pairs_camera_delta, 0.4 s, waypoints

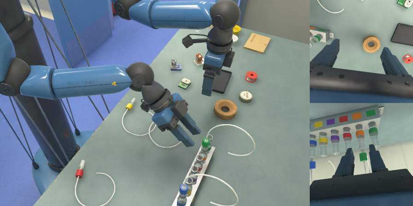R 102 93 772, 63 71 30, 46 -66 60, 36. L 176 -69 860, 1 68 73, 41 -67 62, 94. Camera 767, -1 -68 -73

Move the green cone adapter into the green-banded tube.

R: position x=+37 y=+14 z=-14 rotation rx=+0.1 ry=+0.0 rz=-0.1 | L: position x=+0 y=+0 z=+0
